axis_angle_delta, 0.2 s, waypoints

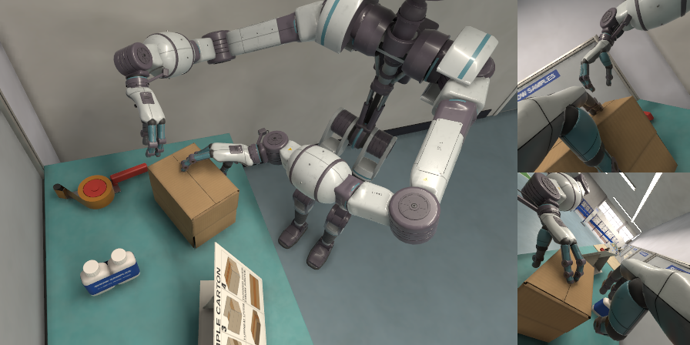R 663 -429 261, 36 16 -92, 35 89 29, 50, tips 19 23 153, 32 94 156, 5 93 156. L 571 -296 161, 44 -39 -81, -60 54 -59, 119, tips 22 14 152, 30 -129 154, 6 -132 154. Base. Camera 1120 206 1137, -54 -29 -79, -60 79 11

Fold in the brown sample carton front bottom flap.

right position: -0.2 -4.0 -1.3; rotation: -0.78 -0.62 -0.12 12.1; gripper: 5.2; thumb: 0.0 -0.2 0.0; index: -0.1 0.0 -0.1; middle: 0.0 0.1 0.0
left position: 0.0 0.0 -0.5; rotation: 0.61 0.79 0.09 1.1; gripper: 10.8; thumb: -0.1 -0.1 0.0; index: 0.0 -0.1 0.0; middle: 0.0 0.3 0.1
base: 0.0 0.0 0.0
